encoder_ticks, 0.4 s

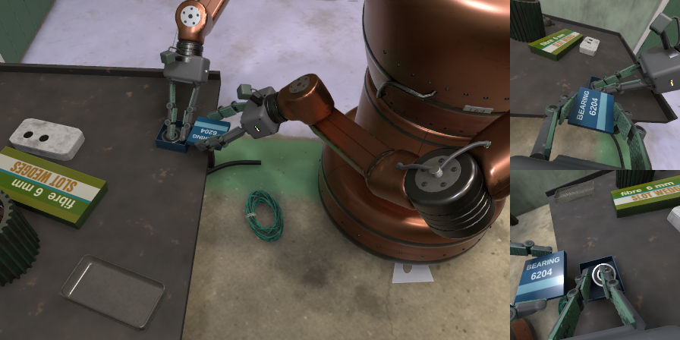R joints -41 43 20 108 -58 24 -84, 363 -535 33, 67 16 -73, 24 -97 0, 22. L joints 95 -8 -111 90 -2 -49 -90, 355 -446 74, 19 -80 -57, -97 -23 1, 80. Torso joints 10. Camera 951 -13 861, -54 -29 -79, -47 88 0
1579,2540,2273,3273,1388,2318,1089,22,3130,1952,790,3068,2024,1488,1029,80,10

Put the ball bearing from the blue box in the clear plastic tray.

1580,2545,2268,3270,1386,2315,1095,0,3130,1952,790,3068,2024,1488,1029,77,9
